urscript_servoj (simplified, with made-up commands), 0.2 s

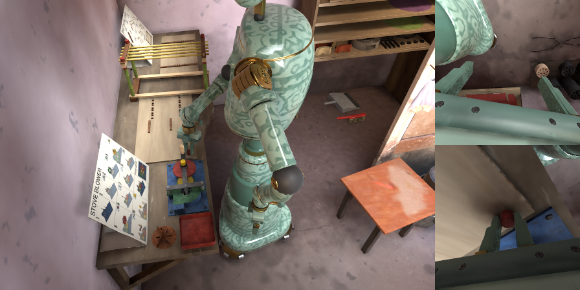R joints 21 4 -59 68 46 -74 -5, 335 27 832, 7 25 -96, -97 26 0, 23. L joints -44 54 -38 99 6 -34 70, -22 360 797, 6 -4 -100, 8 100 -4, 110. Torso joints 535. Base. Camera 4 1063 2020, 12 -67 -73, -99 -13 -4
right: servoj([0.3600, 0.0633, -1.0234, 1.1951, 0.8034, -1.2886, -0.0807])
right: rq_move(202)
left: servoj([-0.7728, 0.9503, -0.6677, 1.7217, 0.0971, -0.5864, 1.2150])
left: rq_move(0)
set_torso([0.535])
set_base([0.000, 0.000, 0.0000])

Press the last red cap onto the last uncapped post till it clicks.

right: servoj([0.3605, 0.0624, -1.0235, 1.1927, 0.8032, -1.2874, -0.0816])
right: rq_move(255)
set_base([0.000, 0.000, 0.0001])
